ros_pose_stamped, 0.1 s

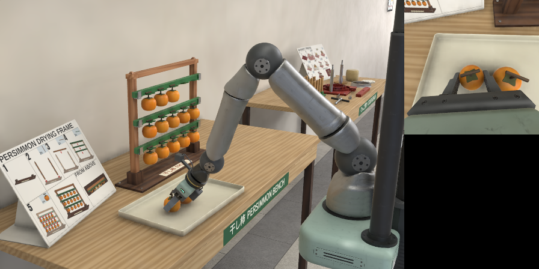R 589 129 29, 64 7 -77, 11 -99 0, 54. Base. Camera -226 1328 714, 48 -83 -29, -86 -50 0
pose: {position: {x: 0.5887, y: 0.1287, z: 0.0292}, orientation: {x: -0.939, y: -0.050, z: -0.340, w: 0.017}}
gripper: {position: 0.0538}
base: {forward: 0.0000, left: 0.0000, turn_left: 0.000}

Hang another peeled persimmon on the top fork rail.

pose: {position: {x: 0.5888, y: 0.1288, z: 0.0296}, orientation: {x: -0.939, y: -0.050, z: -0.340, w: 0.018}}
gripper: {position: 0.0509}
base: {forward: -0.0001, left: 0.0000, turn_left: 0.000}
